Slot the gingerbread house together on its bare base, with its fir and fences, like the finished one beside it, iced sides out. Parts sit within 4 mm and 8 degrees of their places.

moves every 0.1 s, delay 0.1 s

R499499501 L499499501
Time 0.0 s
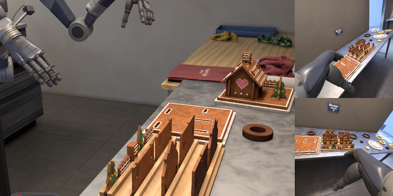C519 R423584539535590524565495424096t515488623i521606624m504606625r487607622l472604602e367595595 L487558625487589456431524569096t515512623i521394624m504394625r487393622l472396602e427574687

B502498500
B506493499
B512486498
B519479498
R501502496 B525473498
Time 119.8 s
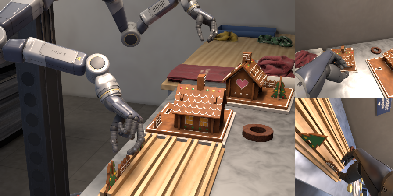C519 R481621484482585450594500466028t515525624i524569625m506568625r490540566l478539560e390558521 L561579658492587451401500517012t515467624i521440625m504439625r488439621l473437609e481584707

Re501501500
hold
hold
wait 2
R500498501
hold
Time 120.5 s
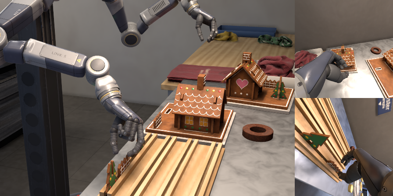C519 R481622485482585450594500466028t515525624i524569625m506568625r490540566l478539560e390558521 L561579658492587451401501517012t515467624i521440625m504439625r488439621l473437609e481584707

hold
hold
R499505501t500503500i500496500m500495500
R498511501
R499515501t500503500i500495500m500495500
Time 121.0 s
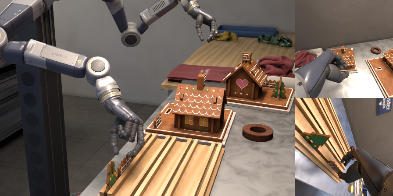C519 R482623485482585450594500466024t515527624i524567625m506566625r490540566l478539560e390559521 L561579658492587451401501517012t515467624i521440625m504439625r488439621l473437609e481584707

R499516501t500503500
R499513501499500500500
R499510501m500498500
R499505501t500506498i499496499m500496498r500500498l501500498
Rt500501500i500499500m500499500r500500501l501500500
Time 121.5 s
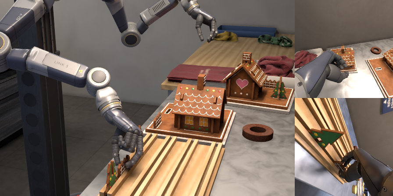C519 R481630485482585450594500466017t516530624i524563625m506561625r490540566l478539559e391563524 L561579658492587451401501517012t515467624i521440625m504439625r488439621l473437609e481584707

R499499500t500505499i499497499m500498499r500500499l500500499
Rt500497501i500501501m500502501r500500501l500500501
Rt500503501i498497500m499495499
Rt500508499i498493497m499493496
Rt501510499i498493498m499493497
Rt501511497i499493497m499493496
Rt501513496i499493497
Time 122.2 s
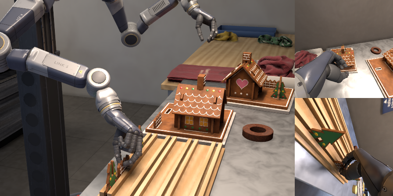C519 R481630485482584450594500466004t516537624i521556623m505555622r490540566l479539559e391563524 L561579658492587451401501517012t515467624i521440625m504439625r488439621l473437609e481584707

Rt501514495m500493496
hold
hold
hold
hold
R500495501
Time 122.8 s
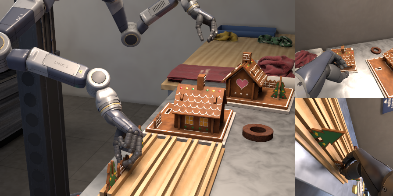C519 R481630485482584450594500466002t515537624i521555623m504554622r490540566l479539559e391563524 L561579658492587451401501517012t515467624i521440625m504439625r488439621l473437609e481584707

R500490501
R499485500e499490494
R499482500e499488493
R499484501
R499488501
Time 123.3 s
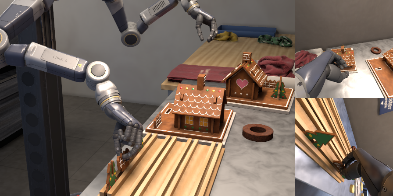C519 R481624485482585450594500466002t516538624i521555623m504554622r490540566l479539559e390560522 L561579658492587451401501517012t515467624i521440625m504439625r488439621l473437609e481584707

R499493501
hold
R499499500
hold
hold
hold
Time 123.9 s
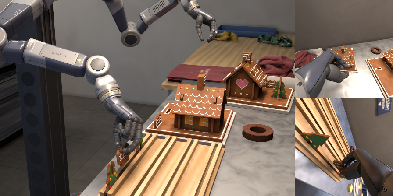C519 R481621485482585450594500466002t516538624i521555623m504554622r490540566l479539559e390558521 L561579658492587451401501517012t515467624i521440625m504439625r488439621l473437609e481584707

R500488502
R501476504
R503466513
R507462524501500501500e507487489
R511467536e516491488
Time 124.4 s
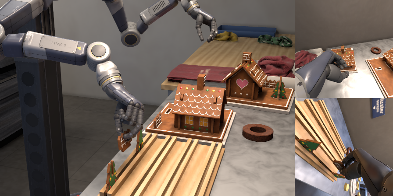C519 R483610489482585450594500466002t516538624i521555623m504554622r490540566l479539559e389555520 L561579658492587451401501517012t515467624i521440625m504439625r488439621l473437609e481584707

R514478545501500502500
R516489549502500502500
R516496550502500502500
R516501551501499502500e539514500
R516503551501499501500e542515504
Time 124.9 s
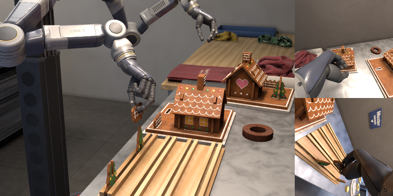C519 R492602514480585452594504466002t516538624i521555623m504554622r490540566l479539559e403557516 L561579658492587451401500517012t515467624i521440625m504439625r488439621l473437609e481584707

R516505551501500501500e545516508
R516505551502500502500e547516512
R516505550e547515516
R516505550501499502500e546514520
R516505551501499502500e546512524
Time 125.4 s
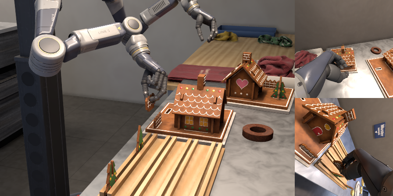C519 R502605542478586454594507467002t516538624i521555623m504554622r490540566l479539559e428565521 L561579659492587451401501517012t515467624i521440625m504439625r488439621l473437609e481584707

R515505551502499501500e544510527
R515505551502499501500e542508529
R516505550e541505533
R516508550502500501500e537503535
R515511549502499502500e533502536
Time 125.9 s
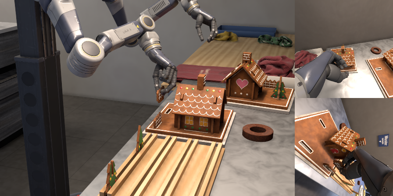C519 R512608570476586456594511468002t516538624i521555623m504554622r490540566l479539559e452570536 L561579659492587451401501517012t515467624i521440625m504439625r488439621l473437609e481584707

R514516547e528502536
R513521542501499500500e522501534
R509526531502500500500
R505528518
R501523508501499500500
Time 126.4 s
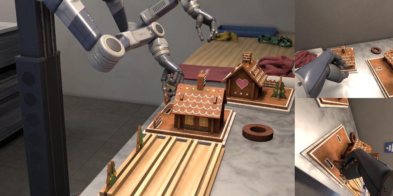C519 R519619592473587458594514469002t516538624i521555623m504554622r490540566l479539559e466572554 L561579659492587451401501517012t515467624i521440625m504439625r488439621l473437609e481584707

R499516502
R499508499
hold
hold
hold
hold
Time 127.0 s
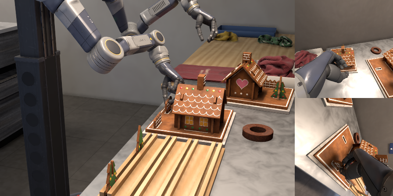C519 R520626593474587458594514470002t516538624i521555623m504554622r490540566l479539559e465574557 L561579659492587451401501517012t515467624i521440625m504439625r488439621l473437609e481584707

hold
R498500498
hold
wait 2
R499501500
R499504500
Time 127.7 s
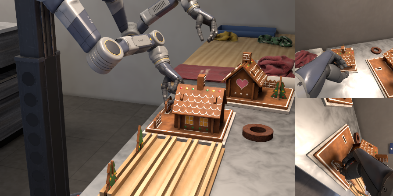C519 R519626593474587458594514470002t516538624i521555623m504554622r490540566l479539559e465574556 L561579659492587451401501517012t515467624i521440625m504439625r488439621l473437609e481584707

R499506499
R499506499
R499507499
R498507500
R498506500
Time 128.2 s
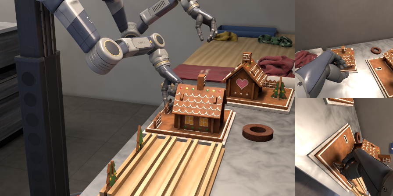C519 R519629593474587458594514470002t515537624i521555623m504554621r490540566l479539559e464574557 L561579659492587451401501517012t515467624i521440625m504439625r488439621l473437609e481584707

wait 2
Rt501510496i500495498m500496498
R499501500t500504499i500498499m500499499
R499500499t500499500i500501500m500501500
Rt500498500i500502500m500502500
Rt500497500i500504501m500503501
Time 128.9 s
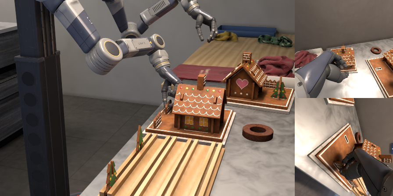C519 R520629593474587458594514470004t515535624i521556623m504554621r490540566l479539559e464575557 L561579659492587451401500517012t515467624i521440625m504439625r488439621l473437609e481584707

Rt500496500i500504501m500504501
Rt500491500i501509501m501509502
Ri502508501m502510502
Rt500494500i502506501m502508502
R499499500i502503501m502505502
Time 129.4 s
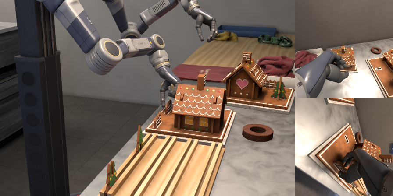C519 R520630593474587458594514470024t515527624i522566624m505565624r490540566l479539559e464575557 L561579659492587451401501517012t515467624i521440625m504439625r488439621l473437609e481584707

R499494500i501502501
R498484499
R498473498e507491494
R498462495
R495457488499501499500
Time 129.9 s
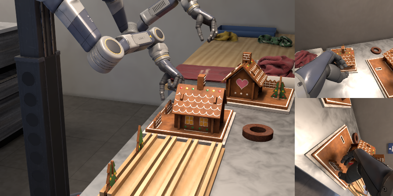C519 R519621592474587458594514470028t515525624i523568625m506568625r490540566l479539559e465573556 L561579659492587451401501517012t515467624i521440625m504439625r488439621l473437609e481584707

R491458476
R487464465e490492471
R484474456499500499500e482494466
R482483451e473497464
R481490449499501499500e466499466
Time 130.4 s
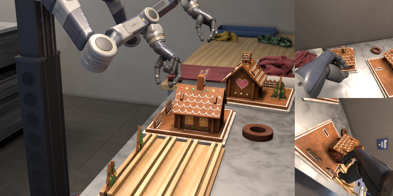C519 R513602575476587457594511469028t515525624i523568625m506568625r490540566l479539559e461569543 L561579659492586450401500517012t515467624i521440625m504439625r488439621l473437609e481584707

R482495449498501499500e461498468
R482497449498501499500e458497470
R482498449499501499500e455495472
R482499449499500499500e453493476
R481499449498500499500e452491480
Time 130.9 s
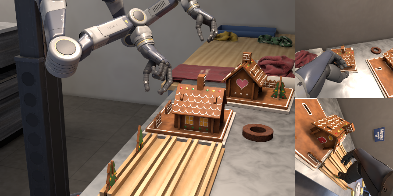C519 R503600547477587456594509468028t515525624i523568625m506568625r490540566l479539559e438567525 L561579659492587451401500517012t515467624i521440625m504439625r488439621l473437609e481584707

R481498448498501498500e452489484
R482498449e452488488
R482498449499501499500e454487492
R481498449499501499500e457486495
R481498449499500498500e459486498
